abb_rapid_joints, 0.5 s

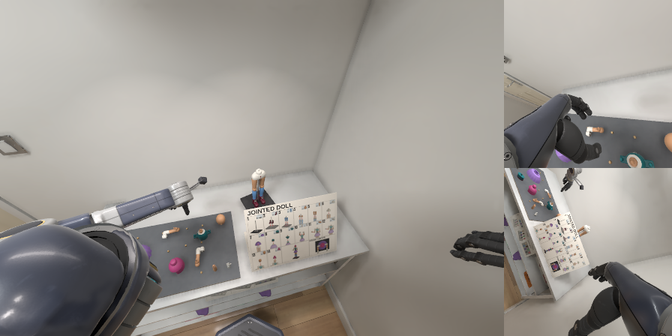R joints 91 65 -45 114 98 -101 -49, 358 -363 495, 30 -17 -94, 51 86 0, 96, tips 15 -12 123, 21 106 124, 4 106 125, -13 107 122, -28 104 102. L joints 87 69 -112 102 26 -79 102, 394 467 222, 1 0 -100, -34 -94 -1, 54, tips 15 -12 124, 24 -81 125, 6 -82 125, -10 -40 66, -21 -40 60. Torso joints 722. Base. Camera 110 30 849, 69 27 -68, 36 -93 0
T_ROB_R: MoveAbsJ [91.0,65.3,-44.8,113.6,97.6,-100.7,-49.3], vmax, fine, tool0;
T_ROB_R: g_MoveTo 96.0;
T_ROB_R: Set_thumb [14.9,-12.1,123.1];
T_ROB_R: Set_index [21.1,105.7,124.2];
T_ROB_R: Set_middle [4.0,106.3,125.3];
T_ROB_R: Set_ring [-12.5,106.7,121.6];
T_ROB_R: Set_little [-28.1,104.4,102.2];
T_ROB_L: MoveAbsJ [86.8,69.3,-112.4,101.8,25.9,-78.8,102.4], vmax, fine, tool0;
T_ROB_L: g_MoveTo 54.0;
T_ROB_L: Set_thumb [14.9,-12.4,124.3];
T_ROB_L: Set_index [24.1,-81.2,125.1];
T_ROB_L: Set_middle [6.5,-81.6,125.4];
T_ROB_L: Set_ring [-10.0,-39.8,66.5];
T_ROB_L: Set_little [-21.0,-39.5,59.6];
Set_torso [722.2];
Set_base [0.0,0.0,0.0];

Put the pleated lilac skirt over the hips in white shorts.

T_ROB_R: MoveAbsJ [90.9,65.5,-44.8,113.5,97.7,-100.7,-49.2], vmax, fine, tool0;
T_ROB_L: MoveAbsJ [100.9,66.9,-117.8,96.8,23.2,-75.2,107.8], vmax, fine, tool0;
T_ROB_L: g_MoveTo 53.9;
T_ROB_L: Set_thumb [15.1,-12.6,124.3];
T_ROB_L: Set_index [24.1,-81.4,125.1];
T_ROB_L: Set_middle [6.5,-81.3,125.4];
T_ROB_L: Set_little [-20.7,-39.5,59.6];
Set_base [-0.1,-0.1,0.0];
